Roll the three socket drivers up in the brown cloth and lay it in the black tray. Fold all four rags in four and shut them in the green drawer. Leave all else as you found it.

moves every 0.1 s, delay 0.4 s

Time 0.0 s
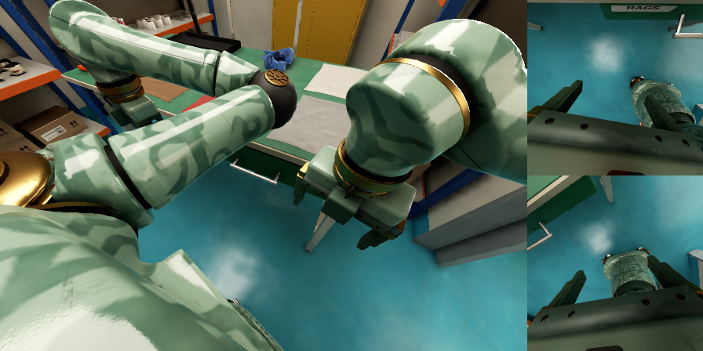C553 R528575280500600500577500436110e591528246 L432580332500600500577500436110e502543320 E540553

hold
R500498499 L500498499
R499495499e499490497 L500495499e499496498
R499491499e498481495 L499491499e498493496
R499487499e497477493 L499487499e497490494
R500484499e496475492 L499484499e497487492
R500480499501500500500e495471490 L500481499501500500500e497483490
R499477499e494469490 L499478499e497480490
R499474499e493468490 L499474499e496477491
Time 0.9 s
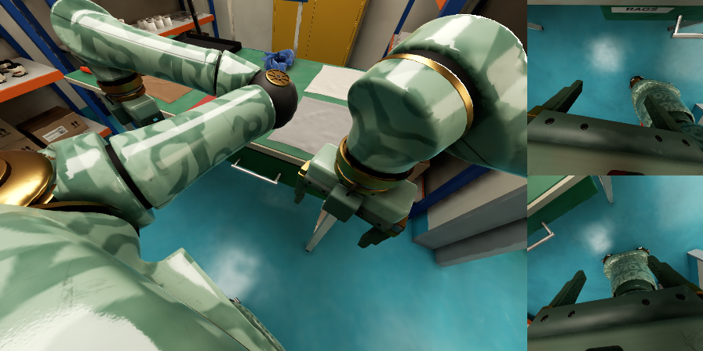C553 R529574281500600500577500436110e591526246 L433579333500600500577500436110e503543320 E540553

R500476500e493470491 L500476499e496478491
R500479499e494474492 L500479499500500499500e497481491
R500479499e494475492 L500479500e496481491
R500479500500500499500e493474492 L500479500e496480490
R499479500e493474492 L500479499e497481490
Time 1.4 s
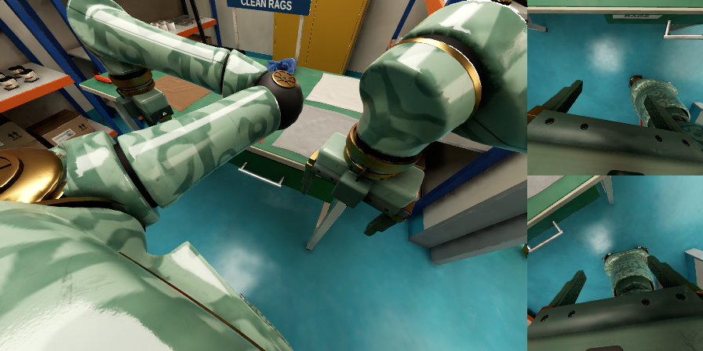C553 R533573286500600501577500436110e592521246 L437578337500600501577501436110e505544320 E540553

R499479500e494474492 L500479499e497481491
R500480499e495476492 L500480500e497482491
R500479499e495476492 L500479499e496481491
R500477500e494475492 L499477499e496480491
R500477500e494474493 L499477500e496479491
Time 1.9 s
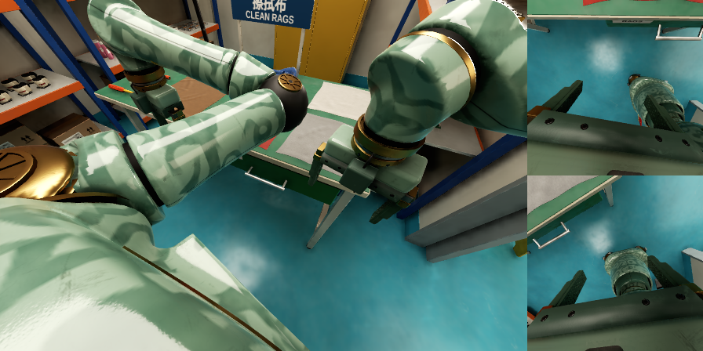C553 R537574291501600501577500436110e593519247 L441579342501600501577500436110e507545320 E540553

R499477500e494473493 L500477500e496479491
R499478499e494474493 L500478499e497481491
R500478499e494475493 L500478499e496481492
R500478500e494475494 L500477500e496479492
R500477500e494475494 L500477500e497478493
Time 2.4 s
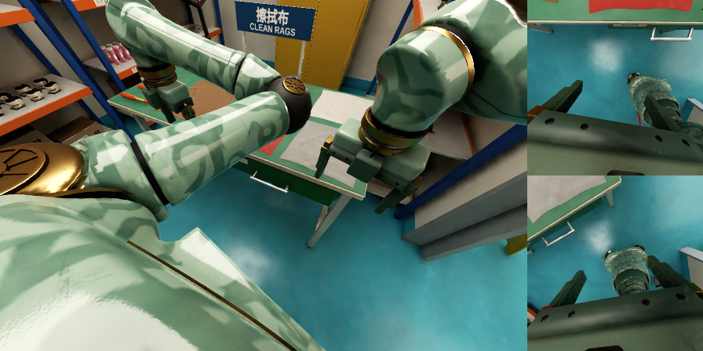C553 R541574296501600501577500436110e594517247 L445579347501600501577500436110e509547320 E540553

R500478500e495477494 L500479500e497480493
R500479500e495477495 L500479499e497481493
R500478500e494476495 L500478499e497480494
R499479499e495478495 L500480499e497481494
R499480499e495478496 L500480500e497482494
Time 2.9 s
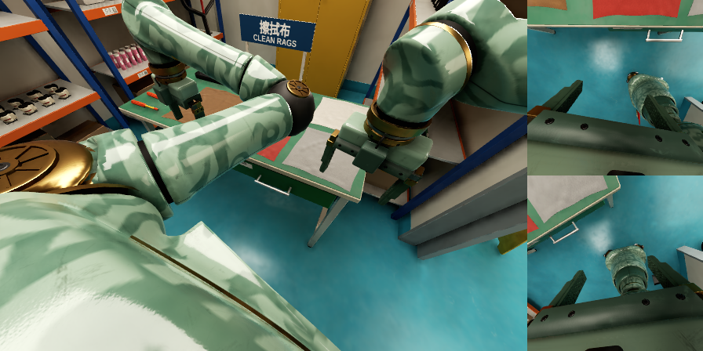C553 R545574300501600501577500436110e594515248 L448579352501600501577500436110e510547320 E540553

R500480500e495477496 L500479500e496481494
R500479500e495477496 L499479499e496480495
R500478500e495477496 L500479499e497480495
R500480500500500501500e495478496 L500480500e497482495
R500480500e496478496 L500480500500500501500e497481495
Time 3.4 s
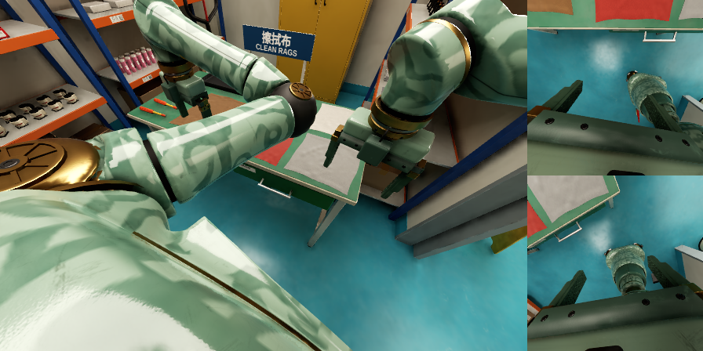C553 R547575303501600501577500436110e593515249 L451580355500600501577500436110e511549320 E540553

R500479499e495477497 L500478500e497480496
R500480499e495479497 L500480500e497481497
R500482500e496481498 L500483500e497483497
R500484500e496482499 L500484499e497485497
R500486500e496483499 L500485499e497487497
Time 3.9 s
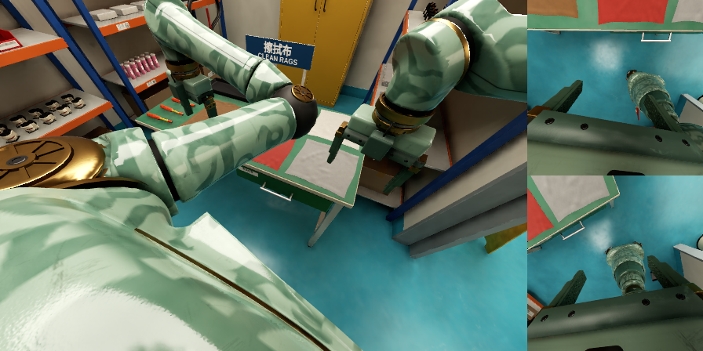C553 R550575307500600500577500436110e593514250 L454580358500600501577501436110e512550320 E540553

R500489500e497485499 L500488500499500500500e496490497
R500492500e498489500 L500492500e498493498
hold
hold
hold
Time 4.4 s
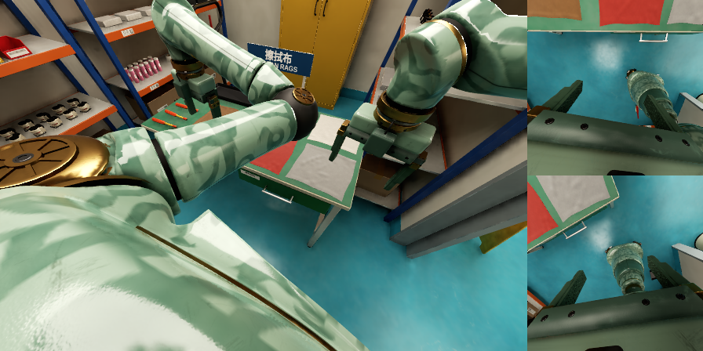C553 R552577309500600500577500436110e593513251 L456581360500600500577501436110e513551321 E540553

hold
hold
hold
B500502500
B501506501
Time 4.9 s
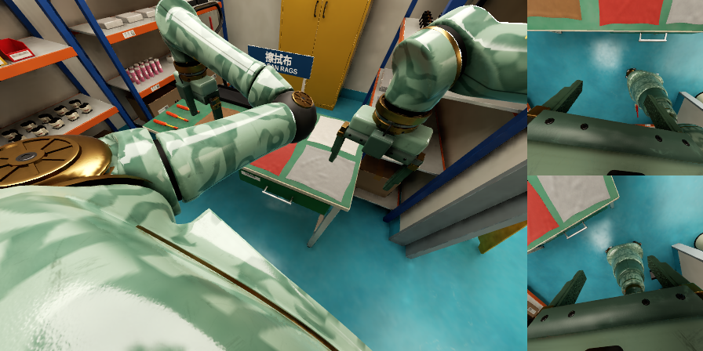C553 R552578309500600500577500436110e593513251 L456582361500600500577500436110e512551320 E540553

B503511502
B504516503
R499500501499500500500 B505521503
B506526504
B508531505
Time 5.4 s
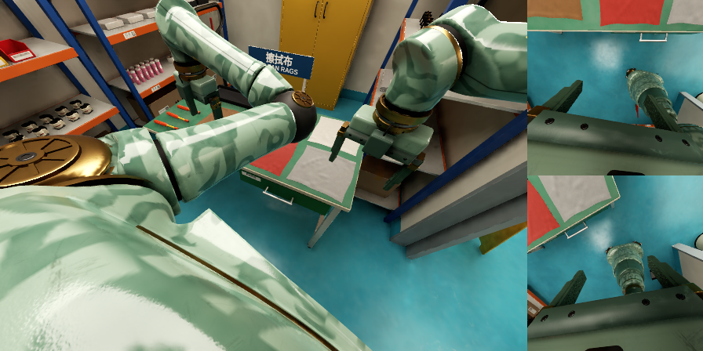C553 R552577309500600501577501436110e593513251 L456582361499600500577500436110e512551320 E540553

B509535506
B509539507
B510544507
B511548507
B512550508
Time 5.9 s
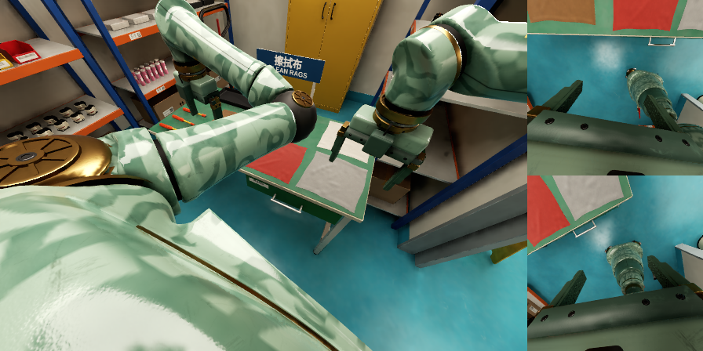C553 R552577309500600500577500436110e594513250 L456582361500600500577500436110e513551319 E540553

B512553509
B513556510
B514559510
B514561510
B515563510
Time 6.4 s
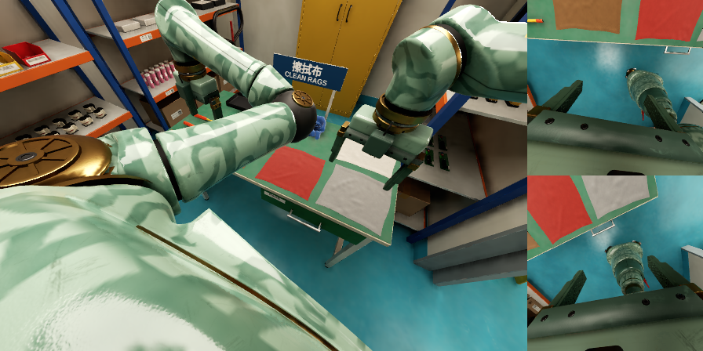C553 R552578309500600500577500436110e595513248 L456582361500600500577500436110e514551318 E540553

B515565510
B515565510
B515566511
B515566511
B515565511
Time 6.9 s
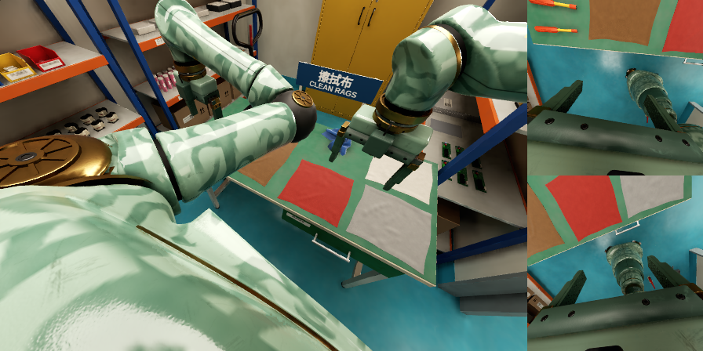C553 R552578309500600500577500436110e595513248 L456582361500600500577500436110e515551318 E540553

B515565511
B515564510
B515563510
B515561510
B514559510
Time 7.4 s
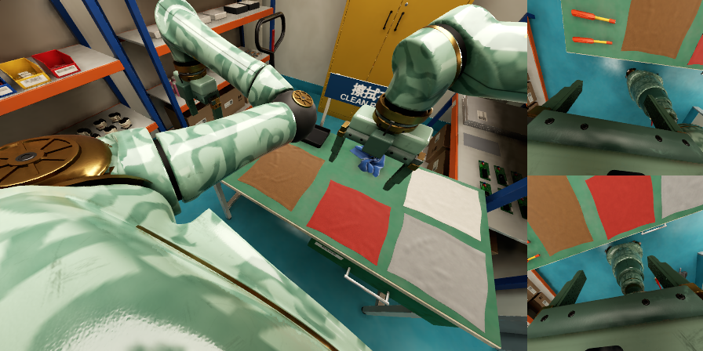C553 R552578309500600500577500436110e595513248 L456582361500600500577500436110e515551317 E540553

B513556509
B512554509
B512551508
B511547508
B510542507
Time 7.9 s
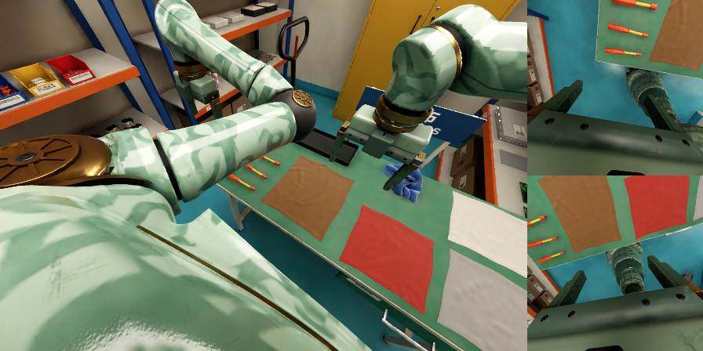C553 R552578309500600500577500436110e595513248 L456582361500600500577500436110e515551318 E540553

B509538506
B508535505
B507531505
B506526505
B505520504
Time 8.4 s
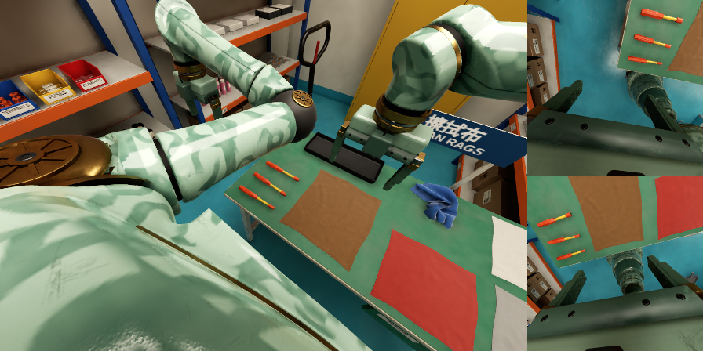C553 R552578309500600500577500436110e594513249 L456582361500600500577500436110e514551318 E540553

B504515502
B503511501
B501506501
hold
hold
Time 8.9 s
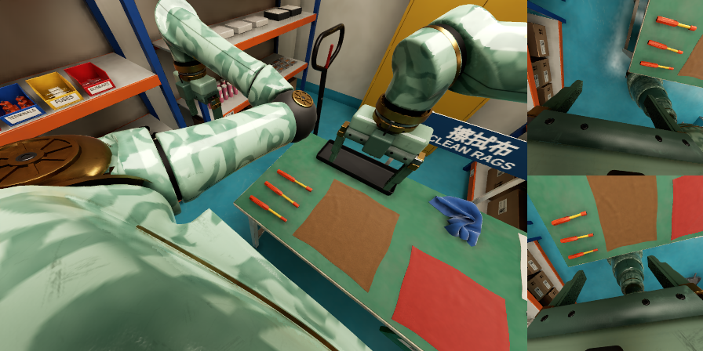C553 R552578309500600500577500436110e594513250 L456582361500600500577500436110e513551319 E540553

hold
hold
hold
hold
hold
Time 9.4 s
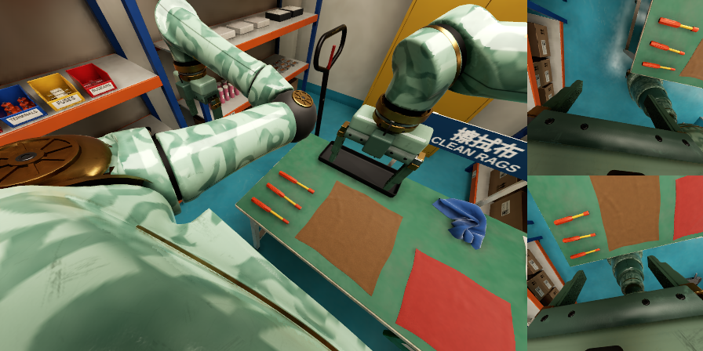C553 R552577309500600500577500436110e593513251 L456582361500600500577500436110e512551321 E540553

hold
R500501500 L500501500
R500505500e500504501 L500505500e500506501
R500511500e501510501 L500511500e501512502
R500517499e502515502 L500517500e502517503
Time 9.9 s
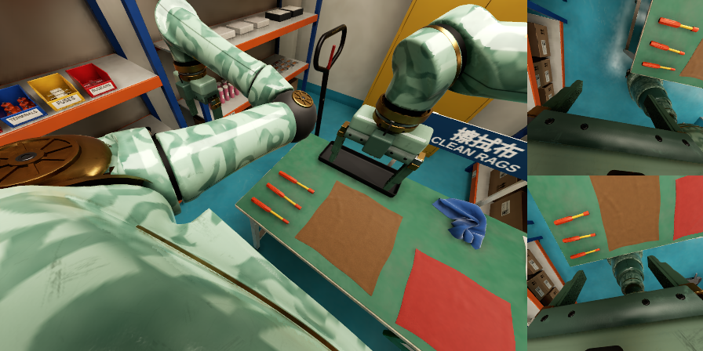C553 R552577309500600500577500436110e593513251 L456582361500600500577500436110e512551321 E540553

R500521500e503518502 L500521500e502521503
R500525500e503521504 L500525500e502526503
R500525500e503522504 L500525500e502526503
R500520500e503520503 L500520500e503521504
R500519500e504519503 L500519500500500500500e503520504
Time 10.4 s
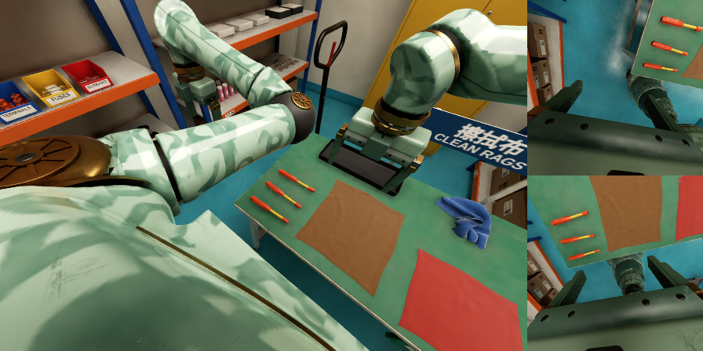C553 R551578308500600500577500436110e592511251 L455583360500600500577500436110e512551320 E540553

R500519499e504519503 L500519499e503519504
R500518499e504518503 L500518499e503518504
R500518499e504518503 L500517499e503518505
R500519500499500501500e504519504 L499519500e503520505
R500519500e504519504 L499519500e503519505
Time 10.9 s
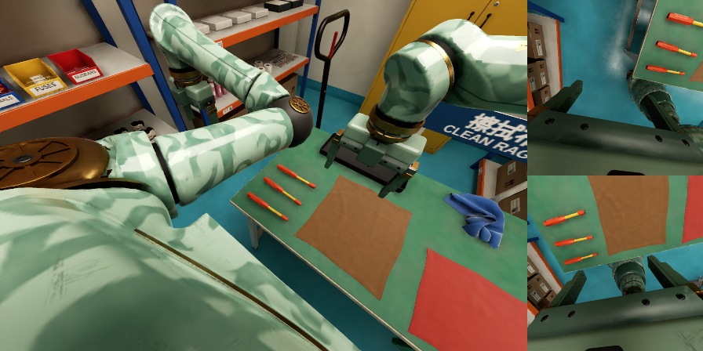C553 R549580306500600500577500436110e592512250 L453585357499600500577500436110e511552319 E540553

R500517500500500500500e504517503 L500518500e503517505
R500518499e504518503 L500518499e504519505
R500520499e504519504 L500519499e504520506
R500521499e505520505 L500520500e504520507
R499521499e505521505 L499521500e504521507
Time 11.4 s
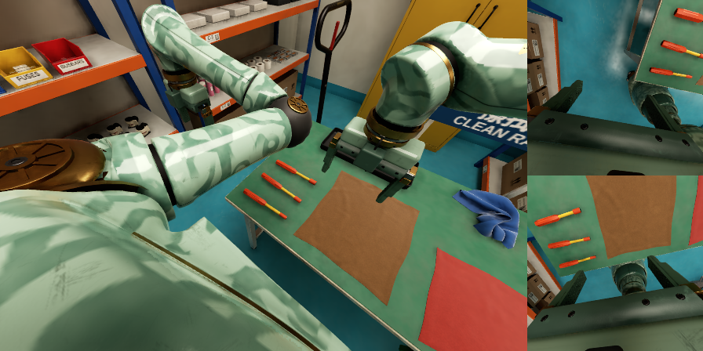C553 R547580303499600499577500436110e592511249 L451584355500600500577500436110e510552319 E540553

R499520500e505521505 L499521499e504521507
R500519499e505520505 L499520499e504520507
R500518499e505519504 L499518499e504518508
R499513499e504516504 L500513499e504513509
R499507499e502509502 L499507499e503507506
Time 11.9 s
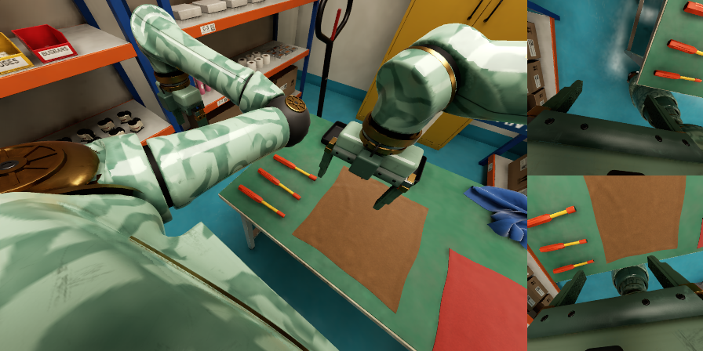C553 R544579299499600499577500436110e591510247 L448584351499600500577500436110e509551319 E540553

R499501499500500499500e501502500
Re500500500 L499499499
R499501498500500500500
hold
hold
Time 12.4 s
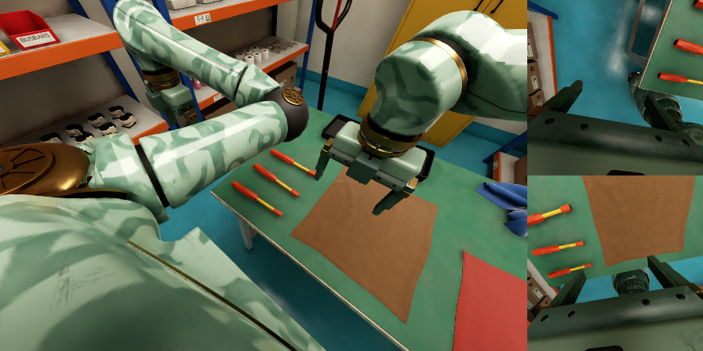C553 R541576295499600499577500436110e591509245 L444581347500600500577500436110e508549319 E540553

hold
R499500499500500501500
R497500498499501502500e501498498
R494500495498503505500e503499497
R490499493498504507500e504501497
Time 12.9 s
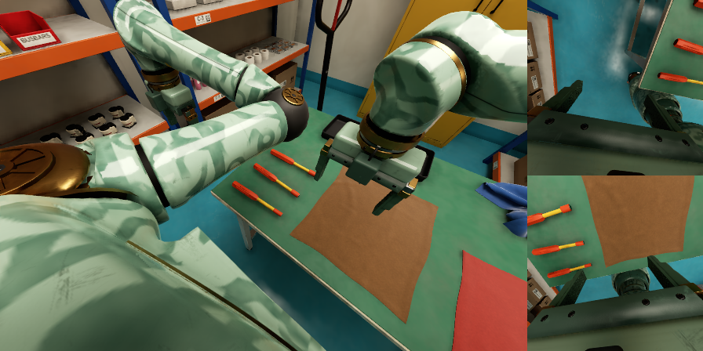C553 R541576295499600500577500436110e591509246 L445581347500600499577500436110e508549319 E540553

R487499490497505509500e505503497
R485498489496506512500e507503495
R482495488495507514500e508503494
R479492486493509516500e511505494
R477490485492511519500e512505493
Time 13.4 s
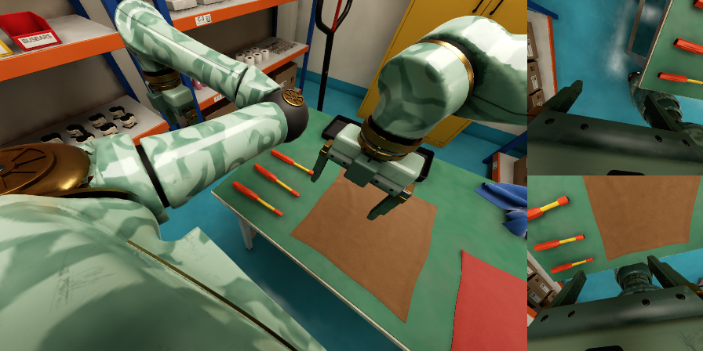C553 R538577293491600497574505433110e592510245 L445582347500600499577500436110e508550319 E540553

R475486486491513521500e512505491
R474482487490515522500e513507490
R474476488488516523500e514509489
R475471490486518524500e515509487
R476466493485520526500e515509486
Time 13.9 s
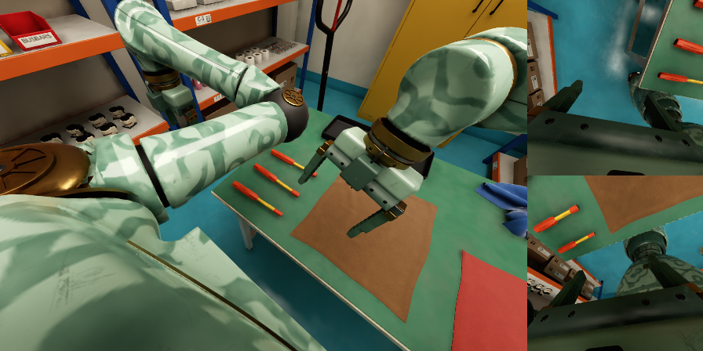C553 R527573286461592490558516420110e597511242 L445581347500600499577500436110e508550319 E540553

R480462498483522527500e516510484
R486458504481524528500e516509482
R492454511479527529500e516511481
R500454520478529529500e515511481
R512455529477531530500e515514480
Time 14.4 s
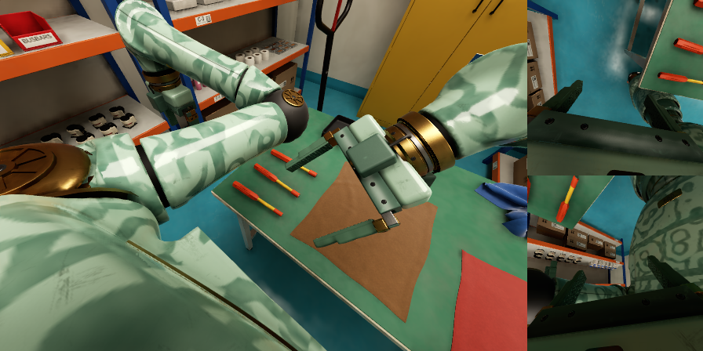C553 R514558281422562491521512403110e604515235 L445582347500600499577500436110e508550319 E540553

R525459537475534530500e516515477
R539465543474537530500e515516476
R552475545473539529500e514514474
R564488542471540528500
R572502535471539527500
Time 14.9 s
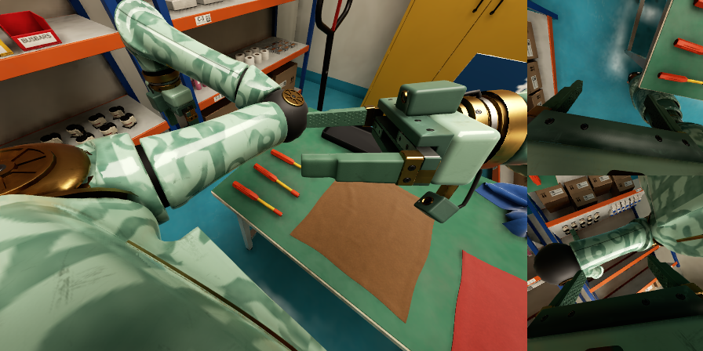C553 R514534292404516524472469409110e612520225 L445581347500600499577500436110e508550319 E540553

R576516525470538525500e510516473
R577527514469536524500e508513473
R573537500468535522500e507512473
R569545487468533521500e505512473
R561550475468531519500e504510473
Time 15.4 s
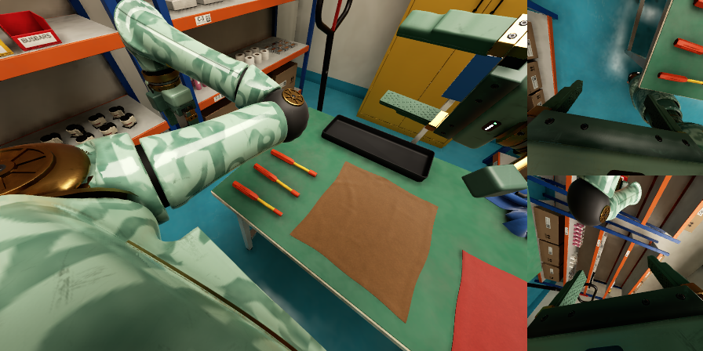C553 R546527313440501580459414471110e619527211 L445581347500600499577500436110e508550319 E540553

R553551465468529517500e502509476
R543550456468526515500e501507477
R535547449469524514500e500506477
R527543444470521512500e499505478
R520538442472518510500e499506477
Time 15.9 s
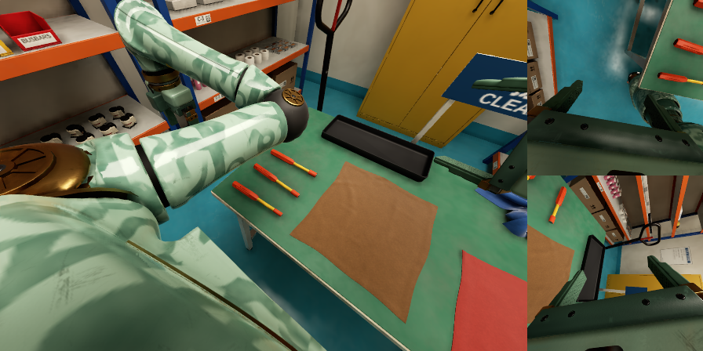C553 R583550308488541590501409541110e622533196 L445581347500600499577500436110e508550319 E540553

R515532441473516508500e498504480
R511525442475513506500e497503483
R507520445477511505500e497503484
R505515449479509504500e497502485
R504511453481507504500e497501485
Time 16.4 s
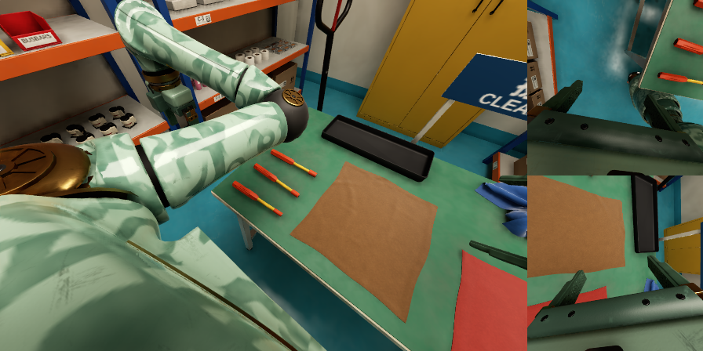C553 R598573279503582558543447573110e622537183 L445581347500600499577500436110e508550319 E540553

R503508458483505503500e497501488
R502505464485504502500e498503490
R501502469488503501500
R500502474490502501500
R501501479492501500500
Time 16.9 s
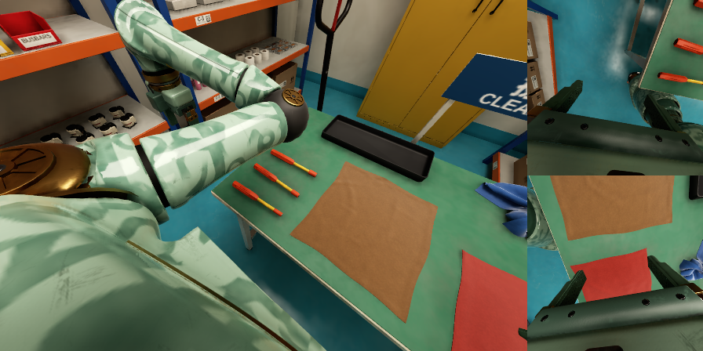C553 R601582251502598522559481578110e621538172 L445581347500600499577500436110e508550319 E540553

R501500485494501500500
R501499491496500500500e500504498
R500500495e500504499
R500500498499500500500
hold
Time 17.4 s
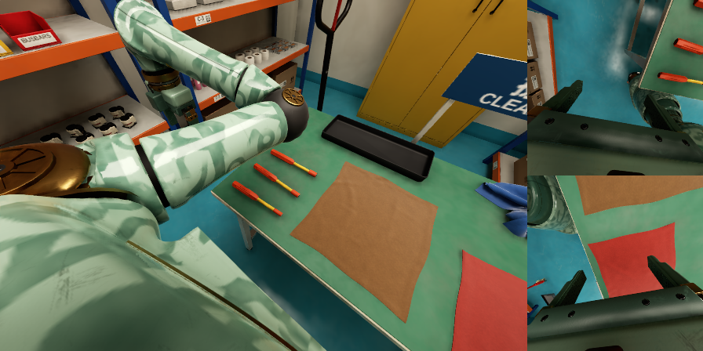C553 R602584237500600503563497578110e619538167 L445581347500600499577500436110e508550319 E540553

hold
hold
hold
L498499500500501501500
L496498500500503503500
L495497500500504504500
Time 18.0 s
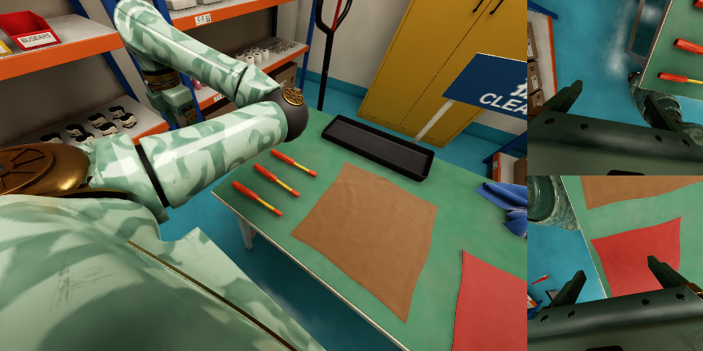C553 R602583235500600500563500578110e619539166 L445581347499600499577500436110e508550319 E540553

L493496500500505506500e498510499
L492495501499507507500e497514499
R499500500 L490494501498509509500e497515499
L489492501498510511500e497516499
L489490502497512512500e496518498
L489489502496513514500e495520497
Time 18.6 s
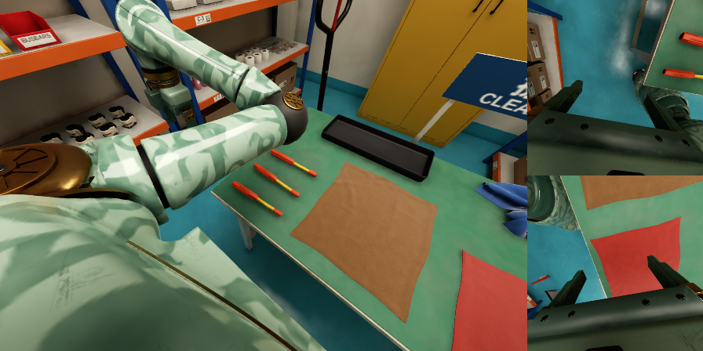C553 R602584235500600500563500578110e619539166 L443580347493600499573505432110e508552319 E540553

L489488502495514515500e495523495
L491486502494516517500e494525495
L493484503493518518500e493526493
L495484504491519519500e491528492
L498483504489520521500e489529490
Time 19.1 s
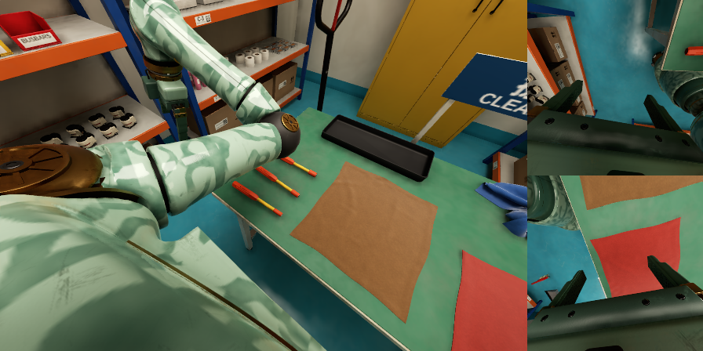C553 R602584235500600500563500578110e619539167 L437575348472596498555514418110e506561318 E540553

L503482505487520522500e489530488
L509482506486521523500e488529487
L514482508485522524500e487529486
L521482510486522524500e486527486
L530482512488523523500e487524487
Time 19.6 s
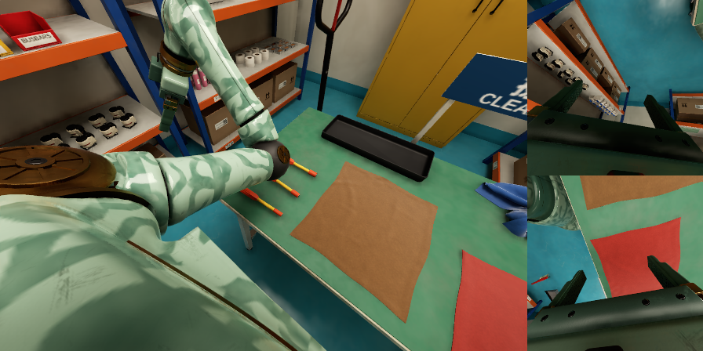C553 R602584235500600500563500578110e619539167 L434567350440580499518513403110e502576314 E540553

L539483514490525521500e489520488
L547483515493526519500e490515490
L555483515496527517500e492510492
L564484514498529516500e495507494
L572485510499530515500e497505497
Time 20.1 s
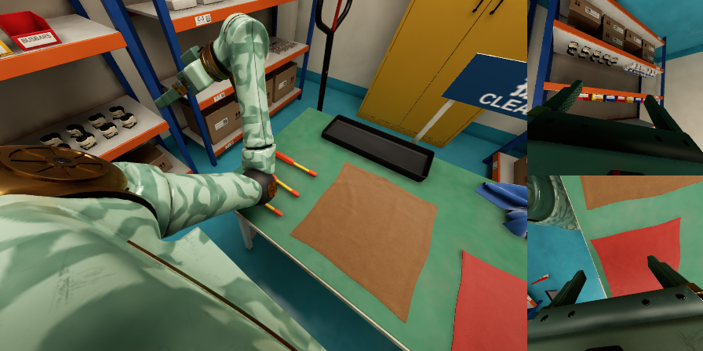C553 R602584235500600500563500578110e619539167 L444556355413547513477485404110e495590307 E540553

L578488504500531515500e497503498
L581492496500532515500e497503498
L582497487500532517500e497503498
L582503480501531520500e495504500
L577507474504529523500e490505504
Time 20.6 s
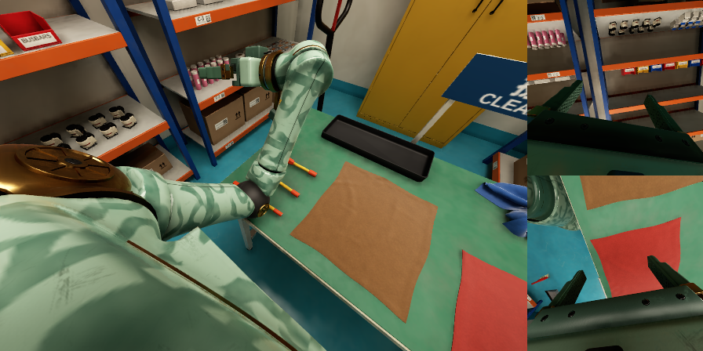C553 R602584235500600500563500578110e619539167 L477548363419520555442463428110e492596302 E540553

L566506472511527527500e481505511
L547500478522523529500e466504524
L526491488532518527500e452500535
L511485496536516522500e444494540
L507486498535518520500e440488539
